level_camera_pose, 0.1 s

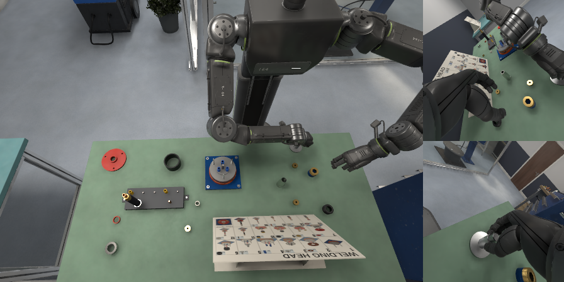R 388 892 447, 0 100 0, 93 0 37, 15, tips 12 25 104, 20 52 105, 5 53 105, -8 34 50, -18 33 45. L 462 736 286, 0 100 0, 96 0 28, 43, tips 13 -12 104, 20 -68 105, 5 -67 105, -9 -34 56, -18 -32 50. Base. Camera 936, -2 89 46, 100 2 0
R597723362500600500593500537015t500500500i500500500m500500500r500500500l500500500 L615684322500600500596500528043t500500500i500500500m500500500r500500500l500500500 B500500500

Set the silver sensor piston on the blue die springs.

R597721362500600500593500537000t502517494i499491497m500493497r500501498l500501498 Ll501500499
